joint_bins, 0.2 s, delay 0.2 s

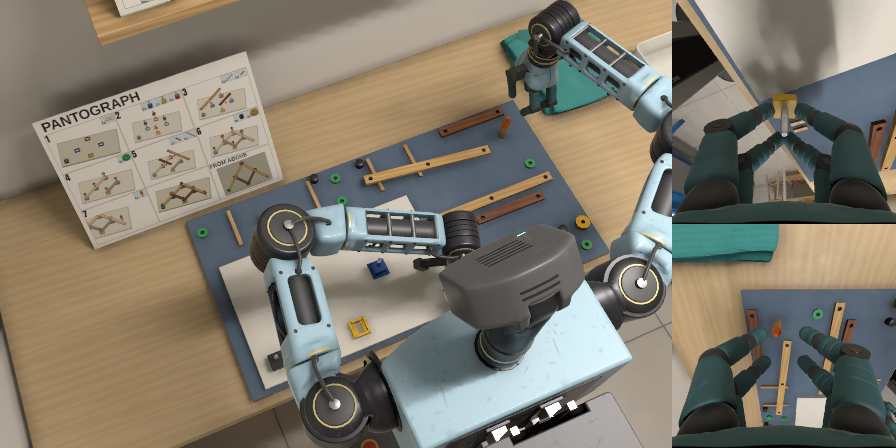R joints 103 56 -105 75 -82 88 18, 544 -383 979, 0 0 -100, -100 -1 0, 31, tips 19 -24 131, 19 24 131, -19 23 131, -19 -23 131. L joints 93 0 -105 110 -92 62 87, 261 -121 886, -7 -20 -98, 93 -38 1, 19, tips 19 18 130, 19 -17 131, -19 -5 130, -19 6 130. Torso joints 689. Base. Camera -139 309 2242, 41 -16 -90, -39 -92 -1

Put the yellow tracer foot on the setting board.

128 128 128 128 128 128 128 71 128 128 128 128 128 128 128 128 128 128 128 128 130 145 126 141 132 131 95 10 128 128 128 128 128 128 128 128 128 128 128 128 128 128 128 128
